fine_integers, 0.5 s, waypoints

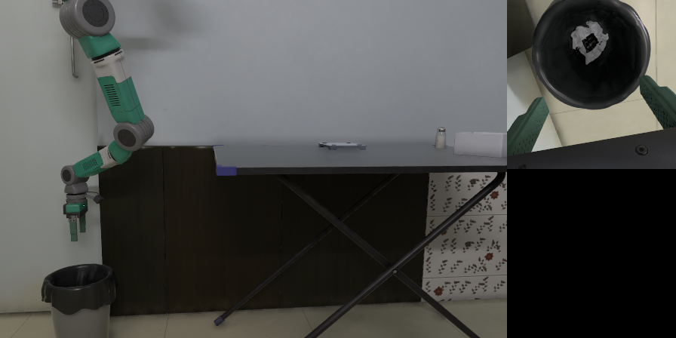R -99 319 436, 0 0 -100, -13 -99 0, 100. Base. Camera 133 -1245 874, 27 95 -13, 96 -27 1
-9855,31851,43579,-31331,2047,-42,10038,0,0,0

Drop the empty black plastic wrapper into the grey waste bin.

done
